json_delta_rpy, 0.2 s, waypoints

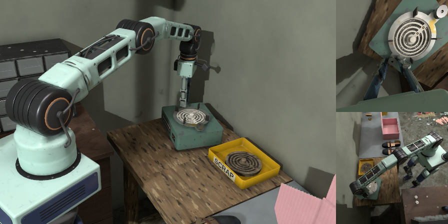R 722 106 112, 0 0 -100, -91 -41 0, 35. Base. Camera -310 -622 792, 68 53 -51, 64 -77 5

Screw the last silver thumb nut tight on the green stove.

{"arm": {"rotation": {"roll": 0.0, "pitch": 0.0, "yaw": 29.5}}, "base": {"forward": -0.2, "left": -0.1, "turn_left": 0.0}}
